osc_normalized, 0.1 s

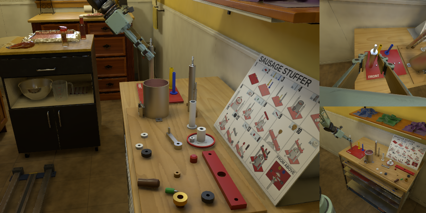R 826 419 1040, 64 -18 -74, -26 -97 0, 41. Base. Camera 656 -946 1378, 14 90 -41, 99 -16 -1

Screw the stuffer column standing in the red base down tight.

[0.005, 0.001, 0.010, -0.004, 0.050, 0.025, 0.40, 0.000, 0.000, 0.000]
